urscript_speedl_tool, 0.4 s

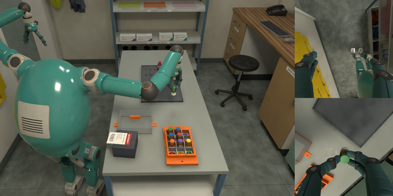R 157 772 1123, 0 100 1, 74 -1 67, 13, tips 0 -15 145, 12 14 146, -12 15 146. L -782 646 1489, 0 100 0, 97 0 -24, 126, tips 0 75 145, 12 -74 147, -12 -74 147. Base. Camera 1772, 0 61 80, 100 0 0

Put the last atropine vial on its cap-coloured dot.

speedl(in_tool([-0.185, -0.129, -0.002, 0.01, 0.01, 0.12]), a=5) # right
rq_move(255) # right
set_thumb([0.000, 0.000, 0.000]) # right
set_index([0.000, 0.000, 0.000]) # right
set_middle([0.000, 0.000, 0.000]) # right
speedl(in_tool([0.000, 0.000, 0.000, 0.00, 0.00, 0.00]), a=5) # left
rq_move(0) # left
set_thumb([0.000, 0.000, 0.000]) # left
set_index([0.000, 0.000, 0.000]) # left
set_middle([0.000, 0.000, 0.000]) # left
set_base([0.000, 0.000, 0.000])
